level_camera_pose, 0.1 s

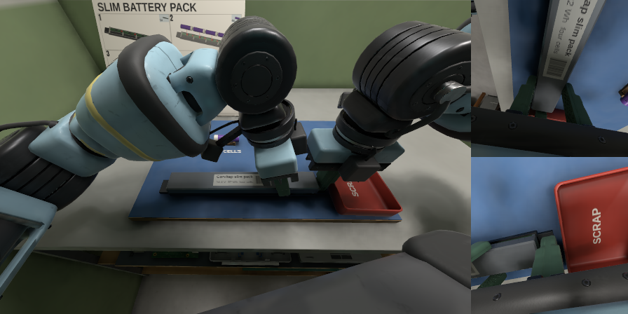R 170 269 167, 0 100 1, 100 0 -1, 0. L 87 253 167, 34 94 -1, 1 0 100, 39. Base. Head -13 49. Camera 304, 0 75 66, 100 0 0
R542567292500600501600500499000 L522563292534594499501500600039 B500500500 E500500

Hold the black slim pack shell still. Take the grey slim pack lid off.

R542571292500600501600500499000 L522563292534594499501501600026
